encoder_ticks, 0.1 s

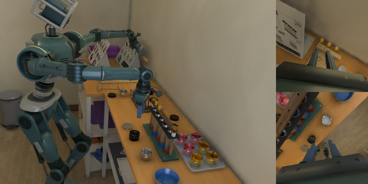R joints 101 27 -103 56 -78 88 -146, 611 -227 223, 0 0 -100, -11 -99 0, 42. L joints 95 87 -92 50 81 -58 11, 397 822 230, 38 43 -82, 73 -68 -2, 25. Torso joints 434. Base. Camera 756 -1300 830, -14 90 -41, 98 20 9
3194,2350,873,2684,1165,3050,389,42,3128,3035,997,2613,2972,1387,2179,25,434,0,0,2048

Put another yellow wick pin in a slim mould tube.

3192,2345,873,2675,1165,3050,384,42,3127,3031,996,2609,2972,1387,2179,25,434,-27,12,2022
